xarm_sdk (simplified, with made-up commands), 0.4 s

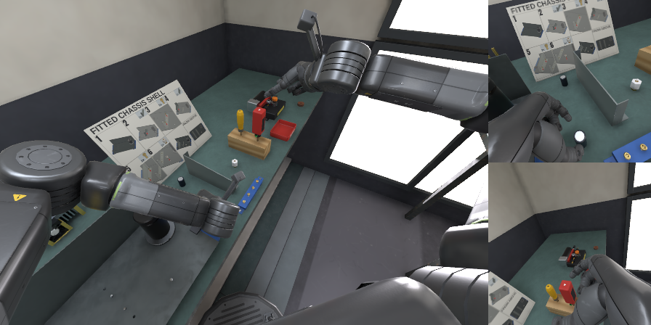R 537 -256 383, 55 54 -64, 71 -71 0, 47, tips 15 4 125, 15 89 125, 6 44 74, -10 40 66, -21 39 60. L 404 -32 76, 29 -31 -91, -73 -68 0, 27, tips 15 -18 124, 15 -76 126, 6 -44 74, -10 -40 66, -21 -39 59. Base. Head -16 47. Camera 58 -31 632, 66 -18 -73, -27 -96 -1
right.set_servo_cartesian([537.3, -256.0, 382.8, 180.0, -50.4, 44.9])
right.set_gripper_position(418)
right.move_thumb(14.9, 4.2, 124.5)
right.move_index(15.3, 89.1, 125.5)
right.move_middle(6.3, 43.5, 73.9)
right.move_ring(-9.7, 40.4, 65.9)
right.move_little(-21.3, 38.6, 59.7)
left.set_servo_cartesian([404.0, -32.5, 76.0, 180.0, -25.0, -47.1])
left.set_gripper_position(237)
left.move_thumb(15.1, -17.9, 124.4)
left.move_index(14.9, -75.7, 125.8)
left.move_middle(6.0, -43.5, 74.2)
left.move_ring(-9.6, -40.0, 65.9)
left.move_little(-21.3, -39.2, 59.2)
base.move(0.0, 0.0, 0.0)
head.move(-15.9, 47.2)

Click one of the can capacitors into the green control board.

right.set_servo_cartesian([537.5, -255.8, 382.7, 180.0, -50.5, 44.8])
right.set_gripper_position(417)
right.move_thumb(14.9, 4.1, 124.5)
right.move_index(15.2, 89.0, 125.5)
right.move_middle(6.3, 43.7, 73.7)
right.move_ring(-9.7, 40.4, 65.3)
right.move_little(-21.1, 38.6, 59.7)
left.set_servo_cartesian([409.6, -36.4, 48.2, 180.1, -25.0, -46.7])
left.set_gripper_position(239)
left.move_thumb(15.2, -17.9, 124.5)
left.move_index(14.7, -75.5, 125.8)
left.move_middle(6.0, -43.1, 74.0)
left.move_ring(-9.7, -39.9, 65.6)
left.move_little(-20.7, -39.0, 58.5)
base.move(0.1, 0.0, 0.0)
head.move(-15.8, 47.1)
